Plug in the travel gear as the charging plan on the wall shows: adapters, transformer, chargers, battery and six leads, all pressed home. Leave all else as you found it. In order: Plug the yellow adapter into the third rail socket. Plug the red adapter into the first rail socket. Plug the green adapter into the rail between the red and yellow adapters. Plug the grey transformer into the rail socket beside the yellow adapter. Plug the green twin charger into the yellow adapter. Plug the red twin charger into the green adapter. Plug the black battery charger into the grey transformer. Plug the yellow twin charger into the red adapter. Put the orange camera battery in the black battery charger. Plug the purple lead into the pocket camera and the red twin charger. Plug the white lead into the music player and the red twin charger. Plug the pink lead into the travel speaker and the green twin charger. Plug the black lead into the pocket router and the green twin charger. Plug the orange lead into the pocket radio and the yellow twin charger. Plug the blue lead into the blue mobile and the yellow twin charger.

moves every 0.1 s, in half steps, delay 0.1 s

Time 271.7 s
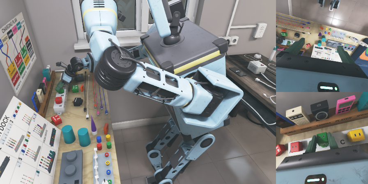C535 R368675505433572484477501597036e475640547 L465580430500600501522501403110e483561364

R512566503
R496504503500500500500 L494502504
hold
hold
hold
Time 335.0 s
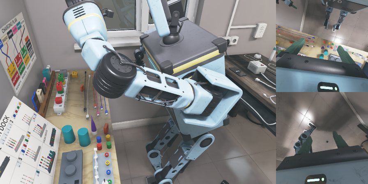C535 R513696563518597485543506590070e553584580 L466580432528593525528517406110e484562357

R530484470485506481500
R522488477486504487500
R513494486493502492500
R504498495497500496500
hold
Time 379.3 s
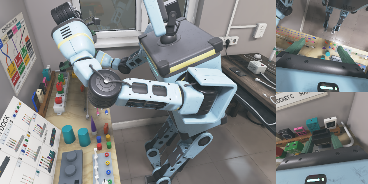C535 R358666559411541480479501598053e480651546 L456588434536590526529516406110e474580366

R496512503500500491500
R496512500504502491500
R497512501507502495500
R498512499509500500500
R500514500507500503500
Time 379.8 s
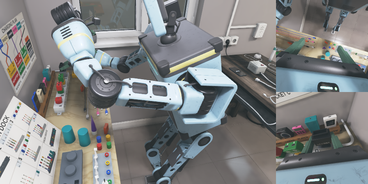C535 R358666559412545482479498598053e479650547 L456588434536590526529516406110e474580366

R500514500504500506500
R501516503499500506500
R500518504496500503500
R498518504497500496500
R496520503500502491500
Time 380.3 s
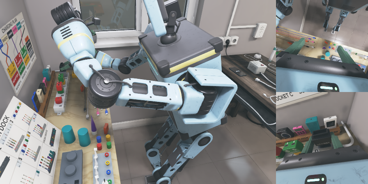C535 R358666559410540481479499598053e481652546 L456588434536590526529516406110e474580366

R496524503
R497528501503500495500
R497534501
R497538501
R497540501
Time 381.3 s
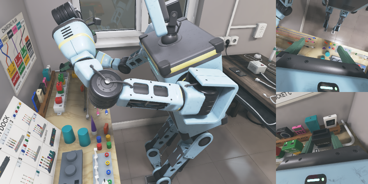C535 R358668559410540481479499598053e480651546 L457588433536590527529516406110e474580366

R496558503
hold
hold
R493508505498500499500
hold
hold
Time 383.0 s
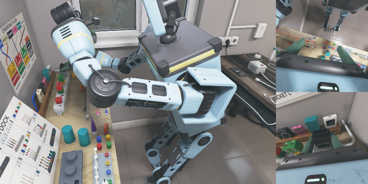C535 R358668559411540480478501598053e481651547 L456588434536590526529516406110e474580366

hold
hold
hold
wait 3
R500518500502500496500
R503538499505502494500
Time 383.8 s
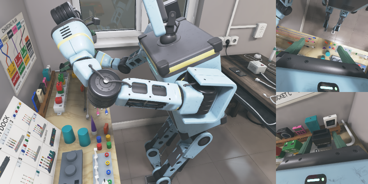C535 R358668559411540480478500598066e480651547 L456588434536590526529516406110e474580366

R508524502
R513490502501502498500
R518466500489508495500
R524464496476514490500
R527472491460524485500e512516493
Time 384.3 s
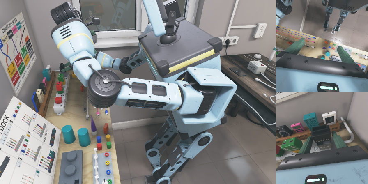C535 R361667559412544483483505598066e484653548 L456588434536590526529516406110e474580366

R527484486445534480500e507524477
R527494482433542477500e502526468
R528502483426548473500e497524461
R529506490424552474500e495522455
R530508497424556474500e491520454
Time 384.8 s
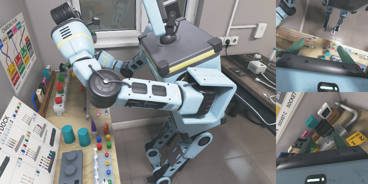C535 R369664556416553486523557579066e485660539 L456588434536590526529516406110e474580366

R529512505425558475500e486514455
R525516512427560476507
R522518519429560477500e493502488
R519518525431562478500e509494527
R515518529433566479500e514488545
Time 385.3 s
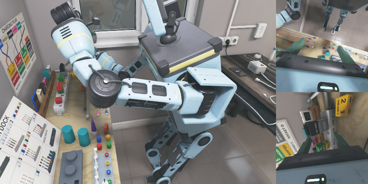C535 R376668559423563491563577503073e484661534 L456588434536590526529516406110e474580366

R512518530433568479500e512484544
R509520531434568481500e506482538
R505516531435570482500e499480530
R500516533437572483500e496474536
R497516534442572483500e487476523
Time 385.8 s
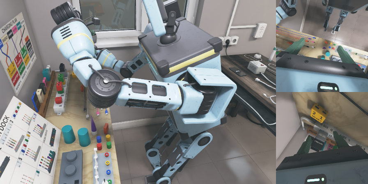C535 R378673568432574496545537419073e485656545 L456588434536590526529516406110e474580366

R496514536449566486500e475480501
R498516532457556488500
R498514528470538492500
R497510521482522496500
R498504513492512498500
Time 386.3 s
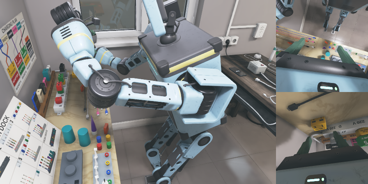C535 R377677576438579498506502400073e479652544 L456588434536590526529516406110e474580366

hold
hold
hold
R498510499
R496522500499500502500
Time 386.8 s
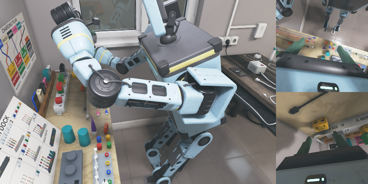C535 R377677577439579498504501400073e478652544 L456588434536590526529516406110e474580366

R491536500498500504500
R489542499498500504500
R489542499500500504500
R493536501
R496530500
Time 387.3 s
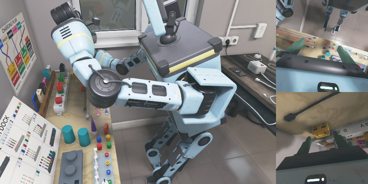C535 R375687576436577498504500400073e478653542 L456588434536590526529516406110e474580366

R496522500
R496516498
R498510499
R500506500
hold
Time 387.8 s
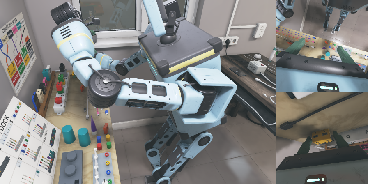C535 R374692576436577498504501400073e478652542 L456588434536590526529516406110e474580366

R500500500
hold
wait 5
R500498500500500500460
R500498500500500500460
R499500502500500500460
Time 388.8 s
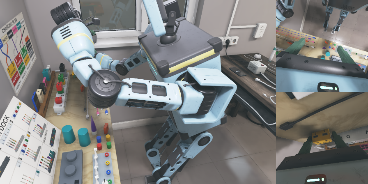C535 R374692576436577498504501400054e478652542 L456588434536590526529516406110e474580366

R500502500500500500460
R500502500500500500490
R500502500498500499490
R502496501498500499490
R504486500
R510470498
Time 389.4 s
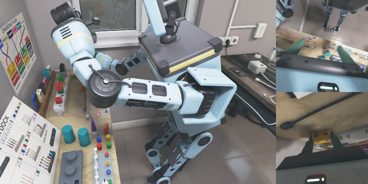C535 R375691576437577497504500400053e478652542 L456588434536590526529516406110e474580366

R517456497
R528448489502498501500e522518500
R539444479504496502500e530526497
R547450467508488502500e540530499
R549456455519474502500e545528504
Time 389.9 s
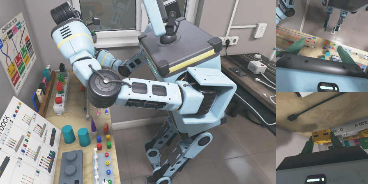C535 R382678573436577498506502400053e485658543 L456588434536590526529516406110e474580366

R544458441531458504500
R537458429544442506500
R527460422553432506500
R519464416558426508500
R510470411562424510500
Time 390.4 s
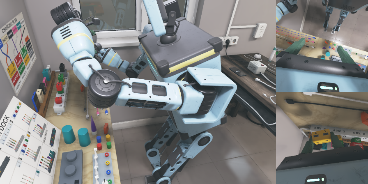C535 R392667556434575495549538421053e497661548 L456588434536590526529516406110e474580366

R502474408564422511500
R497478405564424511500
R495484404563424513500
R492486405563426513500
R490488406565426513500
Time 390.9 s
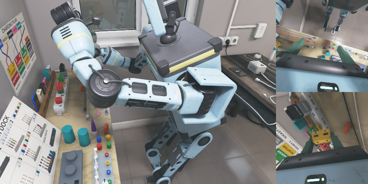C535 R392661531431571491572570502053e496654557 L456588434536590526529516406110e474580366

R487490407566426516500
R485494406566428516500
R482498409566430516500
R477500409566430516500
R474506412563432517500
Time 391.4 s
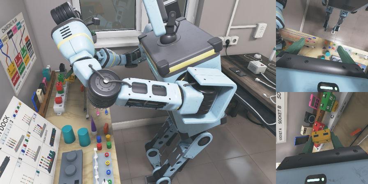C535 R388659506428568487532550580053e485646556 L456588434536590526529516406110e474580366

R467512411563436517500
R465516416555444515500
R465518425540456513500
R472516442527472509500
R481512457513486504500
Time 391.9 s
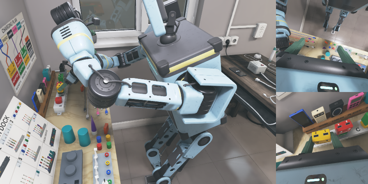C535 R380663484426565483482505598053e473645546 L456588434536590526529516406110e474580366

R488506474505496503500
hold
R500502500500500500500
hold
hold
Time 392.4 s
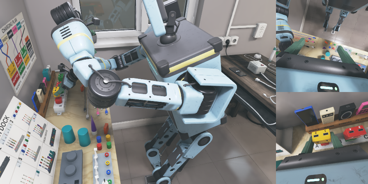C535 R378664479425564483478500597053e471645543 L456588434536590526529516406110e474580366

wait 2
R498504499
R498508499499498502500
R498510499
R498510499501498503500
R498510499
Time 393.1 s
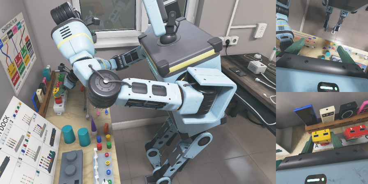C535 R377666479425564482477500597053e472646543 L456588434536590526529516406110e474580366

R498510499
R498510499
R501512498
R500516500
R500522500
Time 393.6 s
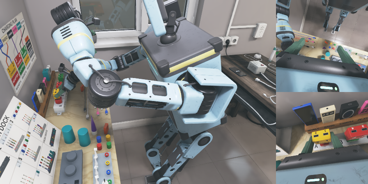C535 R377668478424562482476500597053e473647543 L456588434536590526529516406110e474580366

R502526501
R501532503
R501536503
R501540503
R499546502
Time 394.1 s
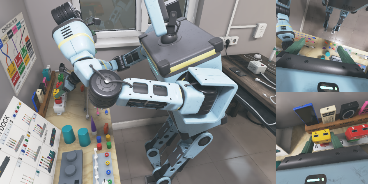C535 R377668478423561481476499597053e473647543 L457588434536590526529516406110e474580366

R498550504502502492500
R496504500500500500500 L493502501
hold
R493504501
hold
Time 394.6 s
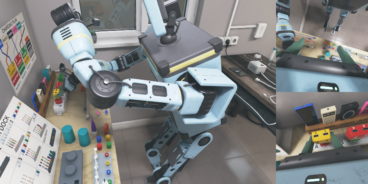C535 R376668478422560481476499597053e473648543 L456589434536589526529516406110e474580366

hold
hold
hold
R500506500
R500508500
hold
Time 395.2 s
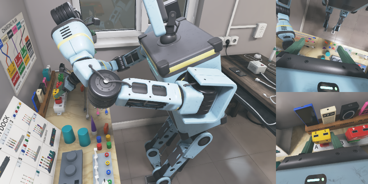C535 R376668478422559481476499597053e474648543 L456588434536590526529516406110e474580366

hold
hold
R501504503501502494500
R503500504501502489500
R502502501503502490500
R502502501
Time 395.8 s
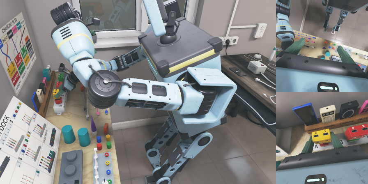C535 R377668478425564482477500597053e472647542 L456588434536590526529516406110e474580366

R501502503500500500500
R497502505
R496502503
R496502500
R496504498
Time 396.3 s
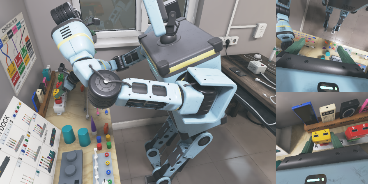C535 R377668478425564482477500597053e472647542 L456588434536590526529516406110e474580366

R499502497
R501502498
R504502500
R504502502
R503502504
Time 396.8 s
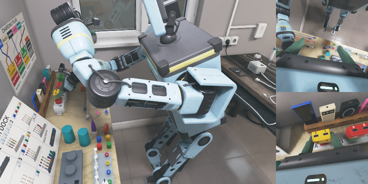C535 R377669478425563482477500597053e473647542 L456588434536590526529516406110e474580366

R500502504
R497502505
R496504503
R497506501
R500510500
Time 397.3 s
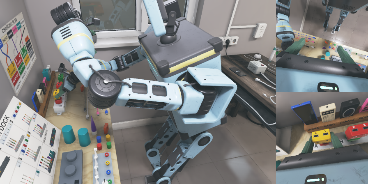C535 R377669478425563482477500597053e473647542 L456588434536590526529516406110e474580366

R500514500
R500518500
R499520502
R499518502
R499522502
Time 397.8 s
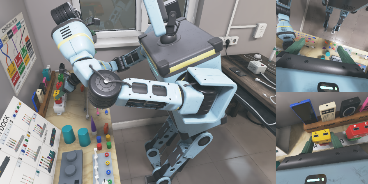C535 R377670478424563482477500597053e473648542 L456588434536590526529516406110e474580366

R499526502
R499530502
R499534502
R499534502
R499536502
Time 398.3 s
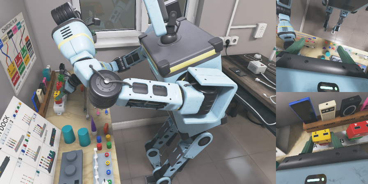C535 R377672478424562482477500597053e474649542 L457588434536590526529516406110e474580366

R499540502
R499546502
R499550502
R499552502
R495504502501500498500 L493502501
